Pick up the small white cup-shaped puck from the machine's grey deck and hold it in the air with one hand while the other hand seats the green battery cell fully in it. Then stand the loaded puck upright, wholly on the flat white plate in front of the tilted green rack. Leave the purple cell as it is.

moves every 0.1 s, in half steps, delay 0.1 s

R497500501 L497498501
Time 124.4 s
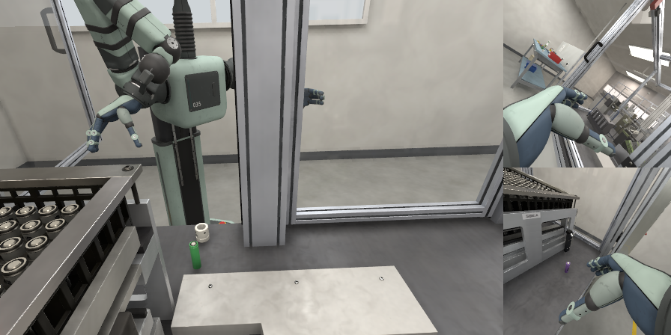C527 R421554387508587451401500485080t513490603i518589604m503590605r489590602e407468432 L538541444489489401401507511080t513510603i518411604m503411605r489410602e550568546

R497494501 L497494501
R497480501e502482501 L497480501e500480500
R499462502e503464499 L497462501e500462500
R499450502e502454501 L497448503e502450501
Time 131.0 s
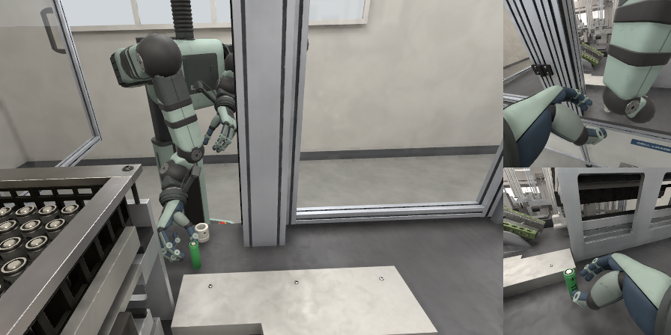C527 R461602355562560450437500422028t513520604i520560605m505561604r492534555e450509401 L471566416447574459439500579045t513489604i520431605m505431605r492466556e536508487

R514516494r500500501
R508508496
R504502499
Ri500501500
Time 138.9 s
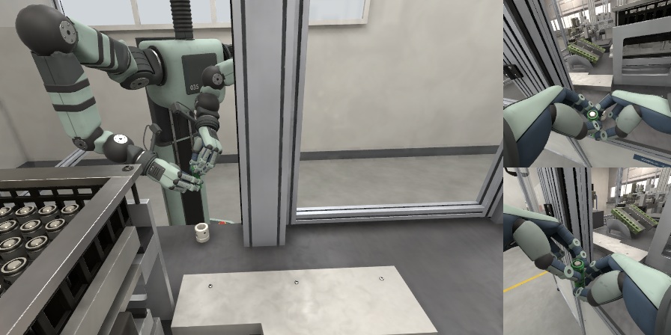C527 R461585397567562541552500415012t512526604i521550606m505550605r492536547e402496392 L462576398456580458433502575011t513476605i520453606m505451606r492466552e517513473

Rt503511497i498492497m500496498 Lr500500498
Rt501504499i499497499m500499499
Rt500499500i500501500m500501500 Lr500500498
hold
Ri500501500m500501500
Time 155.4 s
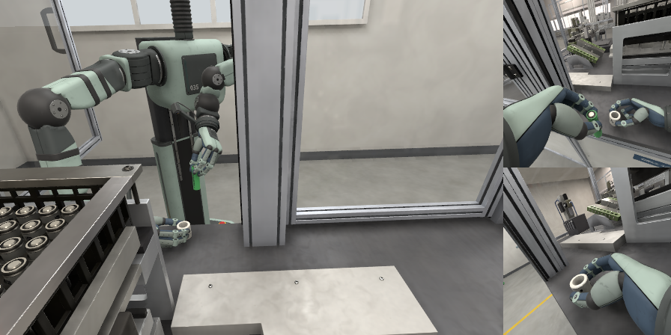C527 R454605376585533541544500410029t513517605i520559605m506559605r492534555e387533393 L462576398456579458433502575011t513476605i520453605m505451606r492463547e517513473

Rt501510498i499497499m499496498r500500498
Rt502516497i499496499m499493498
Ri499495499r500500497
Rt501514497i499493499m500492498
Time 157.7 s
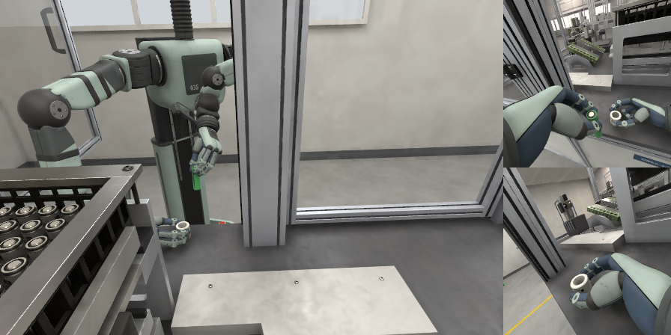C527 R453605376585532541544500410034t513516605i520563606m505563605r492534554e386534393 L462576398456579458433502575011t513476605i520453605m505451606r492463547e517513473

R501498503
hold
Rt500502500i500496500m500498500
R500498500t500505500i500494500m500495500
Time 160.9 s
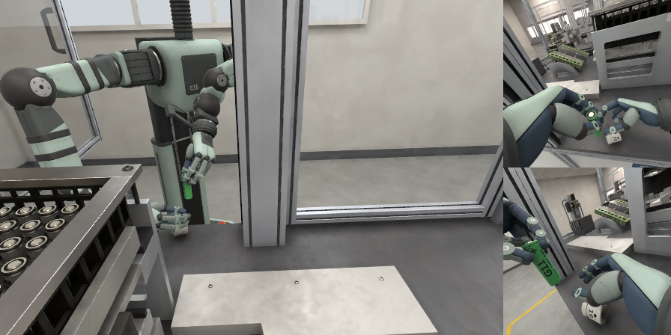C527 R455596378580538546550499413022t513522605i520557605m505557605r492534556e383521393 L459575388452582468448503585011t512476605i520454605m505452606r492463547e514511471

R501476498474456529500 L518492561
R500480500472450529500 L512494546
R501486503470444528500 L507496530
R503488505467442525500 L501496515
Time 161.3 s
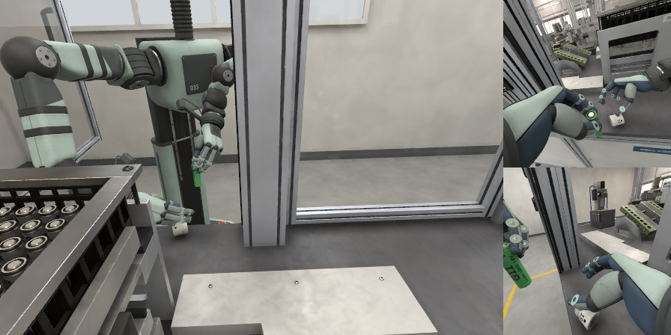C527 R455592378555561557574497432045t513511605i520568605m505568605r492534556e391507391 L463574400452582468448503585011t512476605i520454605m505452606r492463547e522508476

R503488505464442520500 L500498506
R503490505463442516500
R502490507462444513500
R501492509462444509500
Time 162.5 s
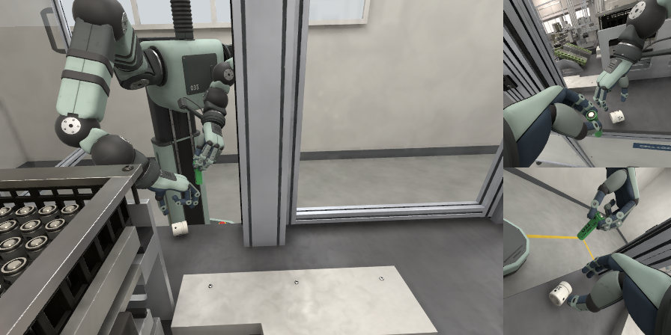C527 R452591378499600506586498551046t513510605i520569605m505569605r492534556e428490397 L463574401452582468448503585011t512476605i520454605m505452606r492463547e523507476

R492504504482436486500
R494506504487434487500
R493508502492432491500
R493508502497430497500e511534491
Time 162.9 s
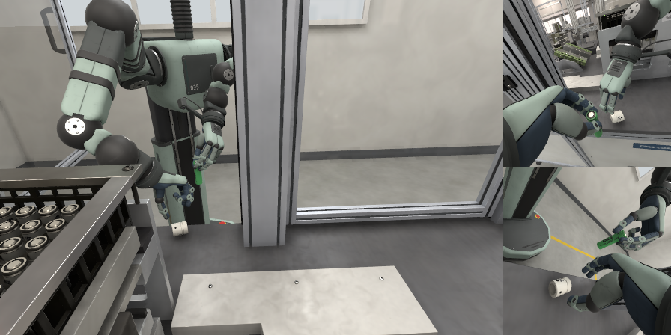C527 R451592378510599494554499584046t513510605i520569605m505569605r492534556e432494397 L463574401452582468448503585011t512476605i520454605m505452606r492463547e523507476

R495510503498430499500e513532494
R495512503500430500500e516536495
R495514503500434500500e520534498
R496512501500442500500e523530501
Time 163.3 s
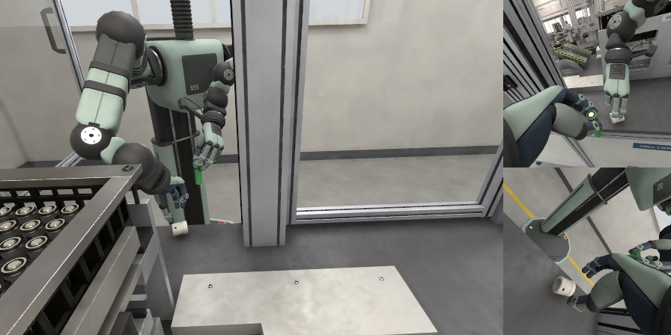C527 R450594378514599499506500600046t513510605i520569605m505569605r492534556e436500396 L463574401452582468448503585011t512476605i520454605m505452606r492463547e523507476

R497510503500452500500e526526504
R497508503499466502500
R499506504499478502500
hold
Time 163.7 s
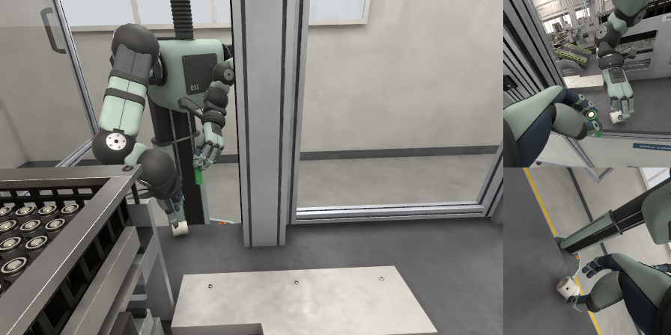C527 R450597378513599505470500595046t513510605i520569605m505569605r492534556e441505397 L463574401452582468448503585011t512476605i520454605m505452606r492463547e523507476

hold
hold
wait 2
R498498506
hold
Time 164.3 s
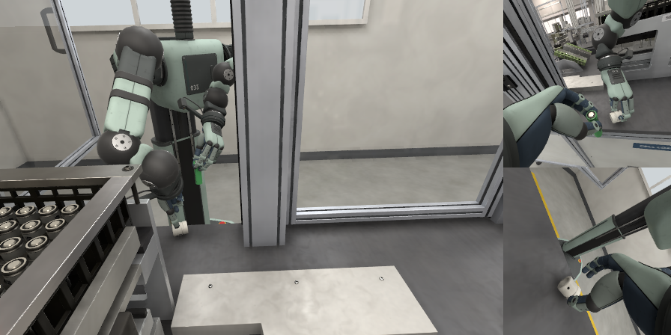C527 R450597378513599505466500594046t513510605i520569605m505569605r492534556e442505397 L463574401452582468448503585011t512476605i520454605m505452606r492463547e523507476

hold
hold
R499504504t500504500i500497500m500497500
R499510504497500501500i500499500m500499500
R501518504t500508499i500497500m500497500r500500498
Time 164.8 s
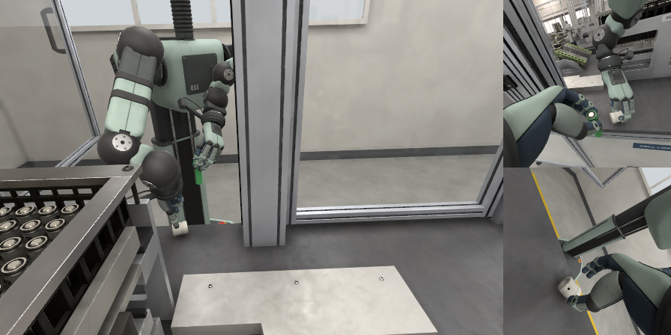C527 R449598378513599505467500594043t513512605i520567605m505568605r492534556e443506397 L463574401452582468448503585011t512476605i520454605m505452606r492463547e523507476

R501524504499498504500t500501500r500500499
R500528506t500503500i500498500
R499526504499500502500t500498500m500498500r500500501
R499518504m500499500
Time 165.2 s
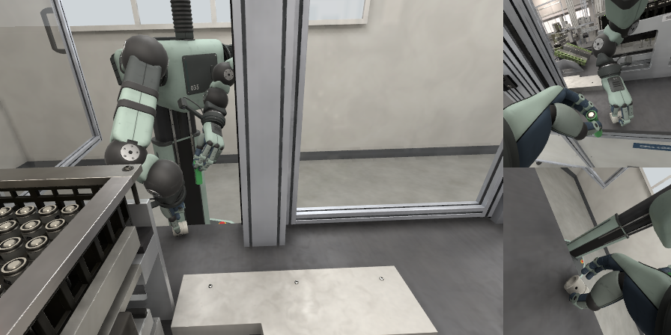C527 R449603378510599504466500594037t513516605i520565605m505566605r492534555e444509397 L463574401452582468448503585011t512476605i520454605m505452606r492463547e523507476

R499510504
R501504504
hold
hold
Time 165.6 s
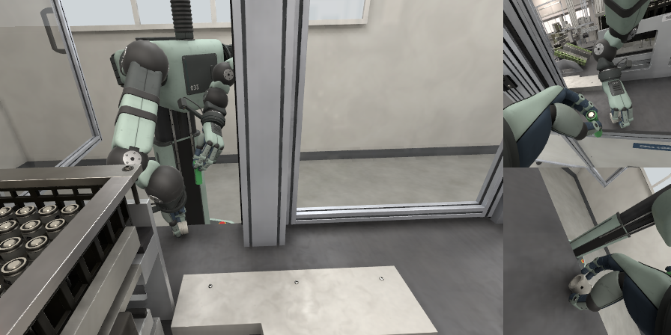C527 R449605378510599504466500594038t513514604i520565605m505565605r492534556e444512397 L463574401452582468448503585011t512476605i520454605m505452606r492463547e523507476

R499498504
Rt500502500i500498500m500498500
Rt500505500i500495500m500495500
Ri500495500
Rt500504500i500494500m500495500
Rt500504500i500494500m500495500
Rt500499500i500499500m500495500
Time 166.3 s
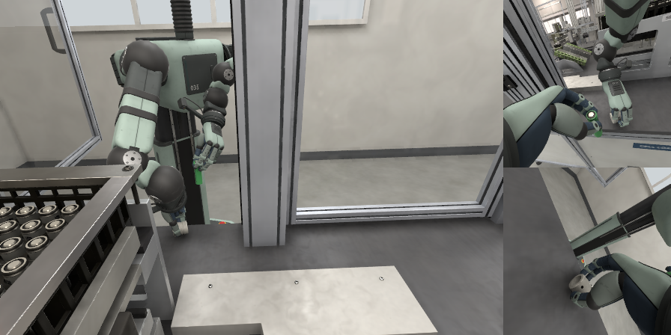C527 R449606378510599504466500594029t513518604i520560606m505560605r492534556e444512397 L463574401452582468448503585011t512476605i520454605m505452606r492463547e523507476

Rt500504499i500498499m500499499
Rt501510498i500496499m500498499r500500498
Rt501516496i499494498m500496498
Ri499493498r500500497
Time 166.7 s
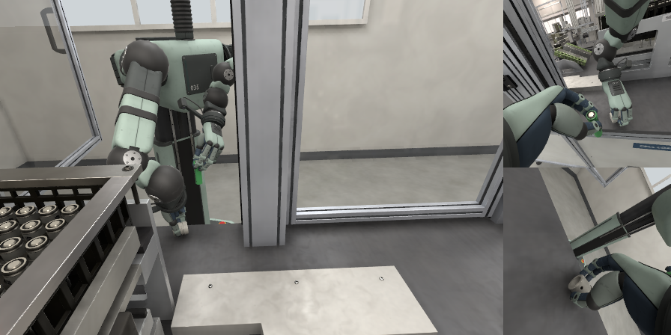C527 R449605378510599504466500594028t513518604i520559605m505558605r492534555e444512397 L463574401452582468448503585011t512476605i520454605m505452606r492463547e523507476

Rt501514497i499492498m500494498
Rr500500498 Lt501489497i499504498
Rr500500498
Rr500500498
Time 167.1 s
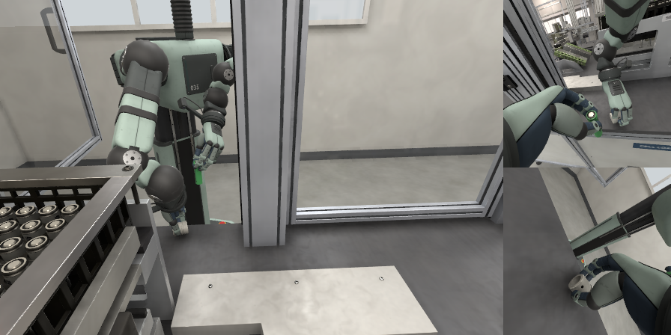C527 R449605378510599504466500594026t513520604i520558605m506558605r492534552e444512397 L463574401452582468448503585011t512476605i520454605m505452606r492463547e523507476

hold
Rt501510498i499494499m499495499r500500499
Rt500504500i500498500m500498500
Rt500499500i500501500m500501500r500500501
hold
Ri500501500m500501500
Rt500499500i500501500m500501500
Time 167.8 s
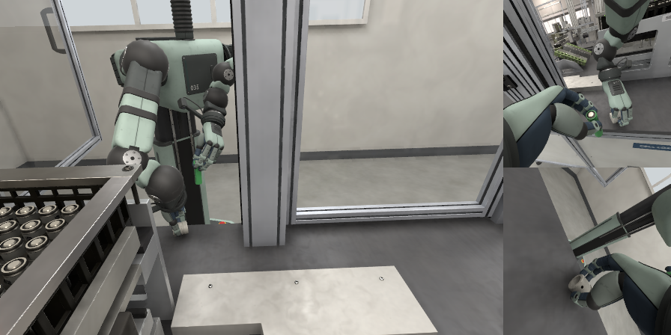C527 R449605378510599504466500594029t512518604i520560605m506559605r492534551e444512397 L463574401452582468448503585011t513476605i520453605m505452606r492463547e523507476

Rt500499500i500502500m500502500
Rt500498500m500502500
Rt500499500
R501502504497500503500m500501500r500500502
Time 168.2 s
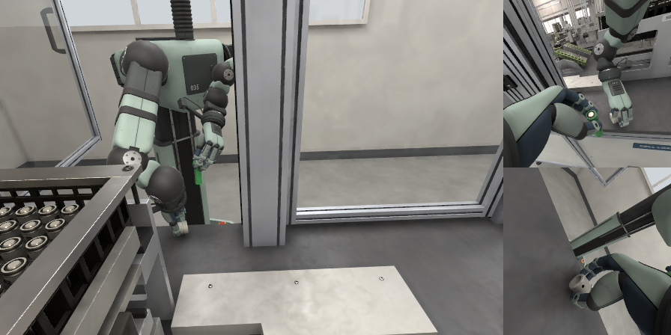C527 R449606378510599504466500594032t512517604i520561605m506561605r492534551e444512397 L463574401452582468448503585011t513476605i520453605m505452606r492463547e523507476

R501504504496498505500m500501500r500500503
Ri500501500
Rr500500502
R499498504
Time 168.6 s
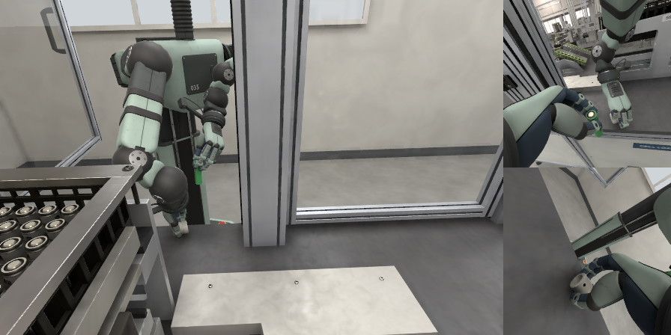C527 R449606378508600502465501594034t512516604i520563605m506562605r492534555e446512398 L463574401452582468448503585011t513476605i520453605m505452606r492463547e523507476

Rr500500501
Rt500502500i500498500m500498500
Rt500505500i500495500m500495500
R498498506
Rt500502500i500495500m500495500
Rt500504499i500499499m500499499
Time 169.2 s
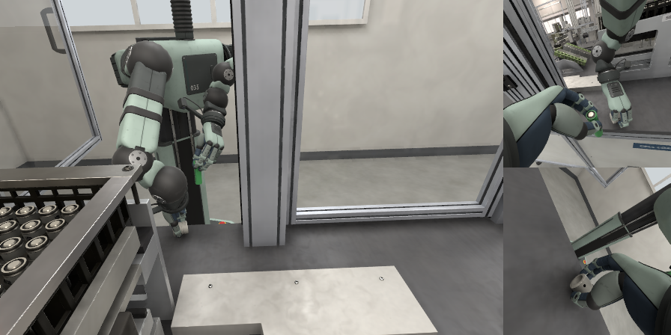C527 R449606379508600502465501594029t512518605i520560605m506560605r492534555e446512398 L463574401452582468448503585011t513476605i520453605m505452606r492463547e523507476

Rt501510498i499497499m499497499r500500499
Rt502516497i499495499m499495498r500500497
Rt501515497i499494499
Rt501512497i500494499m500493498
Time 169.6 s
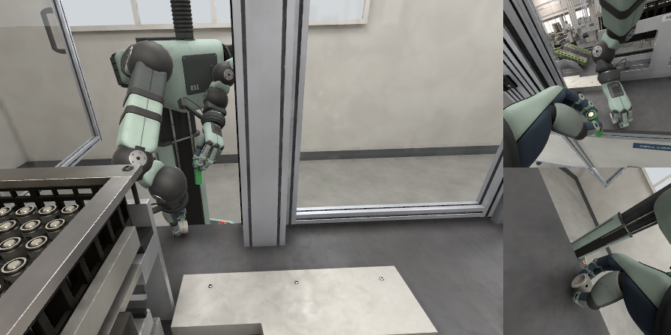C527 R449606379508600502465501594023t513523604i520558605m505558605r492534554e446512398 L463574401452582468448503585011t513476605i520453605m505452606r492463547e523507476

Rt500502500m500497500r500500498
Rt499496501i500499500r500500498
Rt499497501i500499500r500500498
Rt499494502i500503501m500502501r500500504
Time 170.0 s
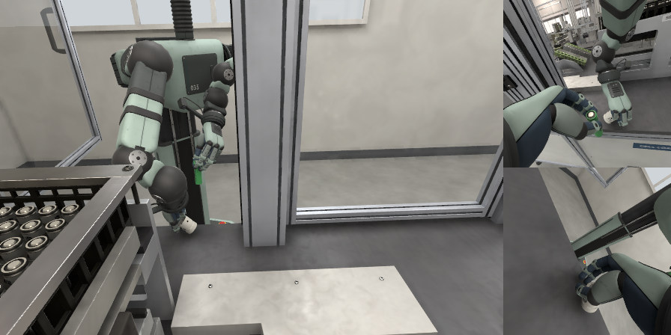C527 R449606379508600502465501594008t514531602i519552604m505552604r492534551e446512398 L463574401452582468448503585011t513476605i520453605m505452606r492463547e523507476

Rt499499502i501499501m500498501
hold
Rt500503501i500497501m500496501
Rt500505500i500496500m500496500
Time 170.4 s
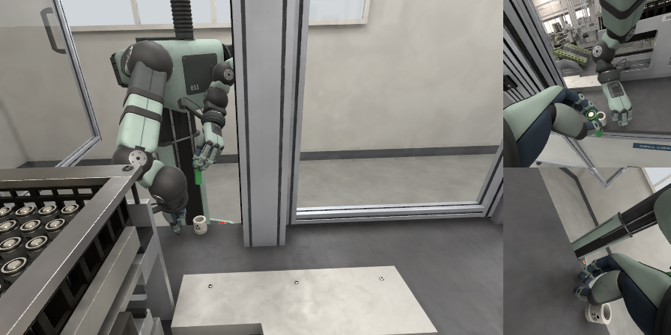C527 R449606379508600502465501594012t512528604i520552605m505552605r492534555e446512398 L463574401452582468448503585011t513476605i520453605m505452606r492463547e523507476

Rt500505500i500495500m500495500
Rt500505500i500494500m500495500
Rt500505500i500495500m500495500
Rt500504500i500494500m500495500
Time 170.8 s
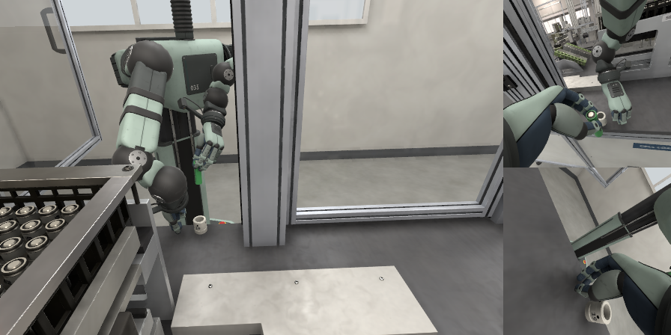C527 R449606379508600502465501594002t513533605i520547606m505547605r492534555e446512398 L463574401452582468448503585011t513476605i520453605m505452606r492463547e523507476

Rt500505498i499497499m500498499
Rt501511496i498494498m500495497r500500498
Rt501513495i498493497m500494497
Rt501509497i499496498m500495498r500500497
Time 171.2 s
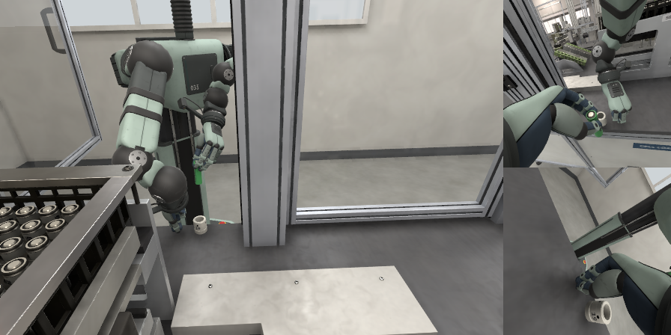C527 R449606379508600502465501594000t512536604i519542605m505543605r492534555e446512398 L463574401452582468448503585011t513476605i520453605m505452606r492463547e523507476

Rt501504499i500500499m500498500
Rr500500498 Lt499489497i499503499
Rt501503499i501501500m500499500
Rr499500500
Rt500503499i501501500r500500501
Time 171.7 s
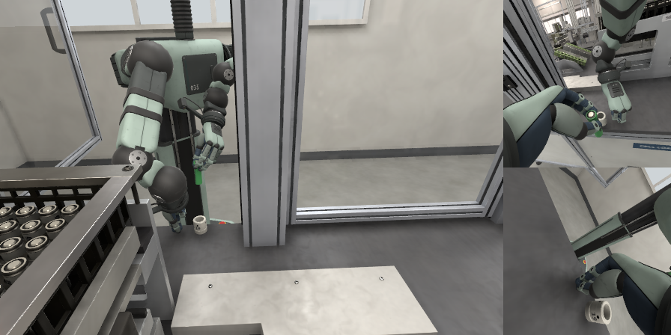C527 R449606379508600502465501594000t512535605i519541605m505542605r492534551e446512398 L463574401452582468448503585011t512476604i520453605m505451606r492463547e523507476

Rt500504499r500500502
hold
hold
Rt500503499
hold
Rr500500501
hold
hold
Rm500498499
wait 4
Lt500489497m500508496
Rt500504499
hold
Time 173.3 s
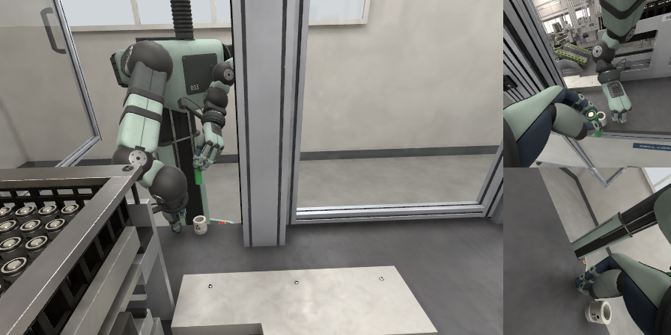C527 R449606379508600502465501594000t512535605i520540605m506542605r492534554e446512398 L463574401452582468448503585011t512476604i520453605m505451606r492463547e523507476

Ri500501500
hold
Rt500503499
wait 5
Rt500504499
hold
hold
hold
Rt500503499
hold
hold
hold
hold
Rt500504499
hold
hold
hold
Rt500503499
hold
hold
hold
Lt501489497
hold
hold
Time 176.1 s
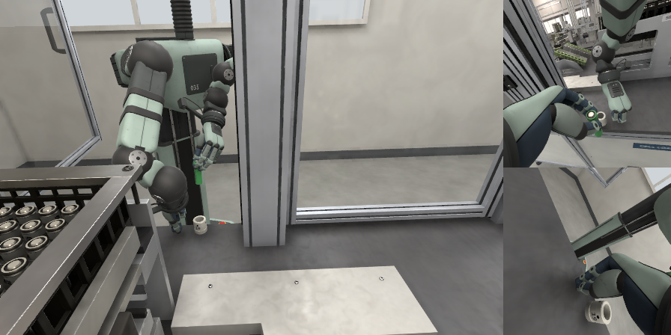C527 R449606379508600502465501594000t512535605i520540605m506542605r492534554e446512398 L463574401452582468448503585011t513476604i520453605m505451606r492463547e523507476

hold
hold
hold
hold
Rt500504499
hold
hold
Rt500503499
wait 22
Lt499489497i500502499
hold
hold
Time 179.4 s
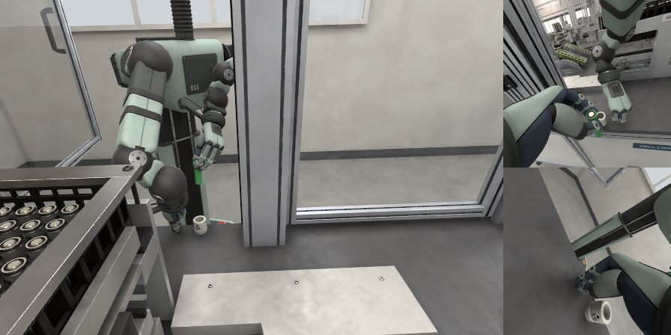C527 R449606379508600502465501594000t512535605i520541605m506542605r492534554e446512398 L463574401452582468448503585011t513476604i520453605m505452606r492463547e523507476

hold
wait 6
R499490504
R497482503500504500500t500498500i500504501m500504500
R496472501500514500500t500486501i501515502m500515501r500500501
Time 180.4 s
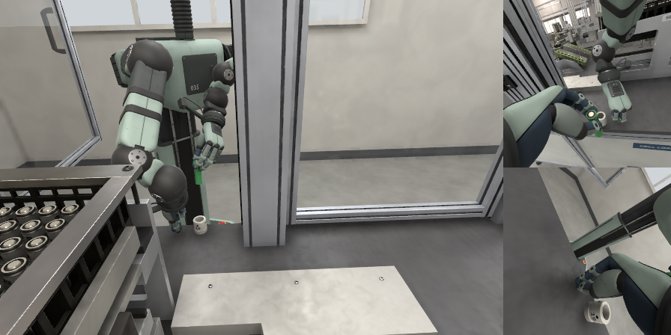C527 R449605379508600502466501594000t512535605i520541605m506542605r492534554e446512398 L463574401452582468448503585011t513476604i520453605m505451606r492463547e523507476

R494468500500526500500t500477500i501523501m501524501
R494466498500540500500t500478500i500524500m500521500
R495468496500552500500t500486499
R499474496500562500500t501494499i499508498
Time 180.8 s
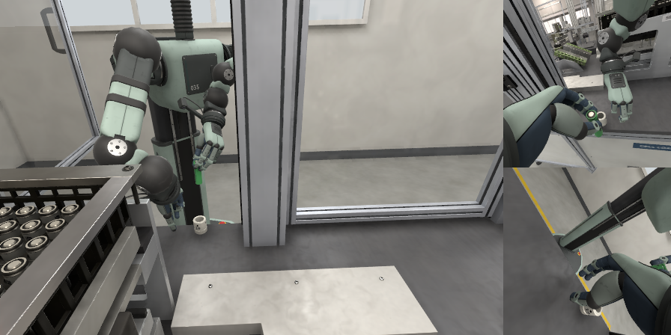C527 R448599378508600501487500599036t512515605i520562607m506565606r492534555e441506396 L463574401452582468448503585011t513476604i520453605m505451606r492463547e523507476

R502480494500566500500i500503499
R503484497502568501500
R505486497502568501500
R507490498505568504500
